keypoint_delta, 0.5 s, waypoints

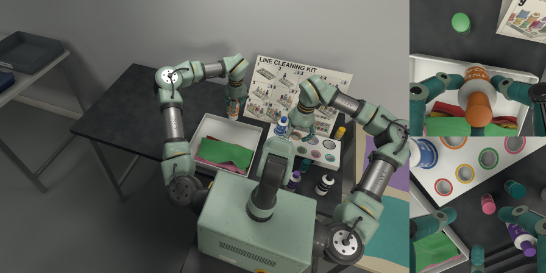R 355 780 666, 0 100 1, 15 1 -99, 60, tips 0 -38 146, 33 18 146, -33 19 147. L 139 811 871, 7 99 12, 94 -11 34, 38, tips 0 26 146, 24 -14 146, -23 -13 146. Base. Camera 946, 0 76 65, 100 0 0

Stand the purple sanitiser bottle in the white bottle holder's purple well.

R496514370499500503500499494t500500500i499500500m500500500 L643498402498502470521499510t501483493i476515487m522512488 B500500500
